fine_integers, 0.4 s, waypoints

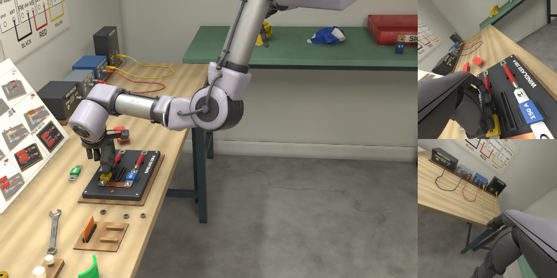R 408 -474 183, 0 0 -100, 100 0 0, 96, tips 15 -12 123, 26 105 124, 5 106 125, -16 106 122, -40 102 103. L 452 322 32, -1 1 -100, -58 82 2, 1, tips 16 -34 108, 22 -56 109, 5 -44 70, -11 -40 62, -27 -38 56. Base. Camera -372 1160 704, 46 -76 -46, -86 -50 -3
40764,-47352,18283,-22211,-22216,-7,9600,1502,-1206,12306,2592,10543,12444,500,10633,12532,-1610,10618,12174,-3972,10202,10318,45208,32200,3202,9512,-29892,-224,137,1581,-3369,10766,2173,-5639,10895,500,-4373,7035,-1141,-4039,6250,-2716,-3787,5626,0,0,0

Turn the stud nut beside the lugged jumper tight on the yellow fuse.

40764,-47407,18318,-22215,-22211,-1,9600,1499,-1201,12307,2592,10539,12445,500,10631,12533,-1610,10615,12175,-3972,10200,10320,45133,31870,2981,-5581,-30902,-46,0,1613,-3937,10655,2175,-5284,10780,500,-4365,7093,-1133,-4035,6308,-2713,-3789,5618,-20,-19,3
